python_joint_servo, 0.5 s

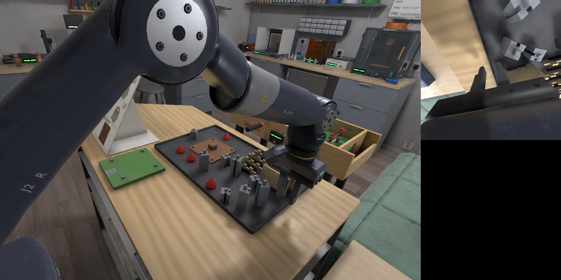R joints 8 59 51 0 70 -10, 658 -84 49, 1 0 -100, -4 100 0, 25. Torso joints 444. Base. Camera 238 -267 429, 56 66 -50, 78 -62 6
arm.servo_j([0.142, 1.021, 0.894, 0.005, 1.216, -0.183])
arm.gripper.move(0.025)
torso.move(0.444)
base.move(0.000, 0.000, 0.000)

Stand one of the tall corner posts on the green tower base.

arm.servo_j([0.142, 1.024, 0.901, 0.005, 1.208, -0.182])
